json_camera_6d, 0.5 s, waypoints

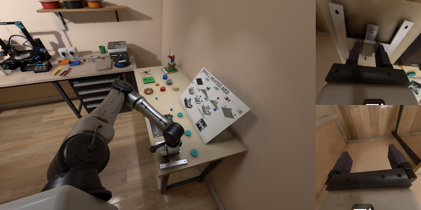R 218 473 269, 0 71 70, -30 -67 68, 94. L 69 247 646, 0 71 70, -19 -69 70, 42. Base. Head 73 45. Camera 1463, 0 -71 -70
{"right": {"position": [0.218, 0.473, 0.269], "rotation": [-0.953, 0.215, -0.215, -0.304, -0.668, 0.680], "gripper": 0.094}, "left": {"position": [0.069, 0.247, 0.646], "rotation": [-0.981, 0.137, -0.137, -0.194, -0.687, 0.700], "gripper": 0.042}, "base": [0.000, 0.000, 0.000], "head": [1.272, 0.780]}

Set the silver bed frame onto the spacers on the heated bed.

{"right": {"position": [0.218, 0.473, 0.269], "rotation": [-0.953, 0.215, -0.215, -0.305, -0.668, 0.679], "gripper": 0.094}, "left": {"position": [0.069, 0.250, 0.649], "rotation": [-0.981, 0.137, -0.136, -0.193, -0.688, 0.700], "gripper": 0.002}, "base": [0.000, 0.000, 0.000], "head": [1.271, 0.780]}
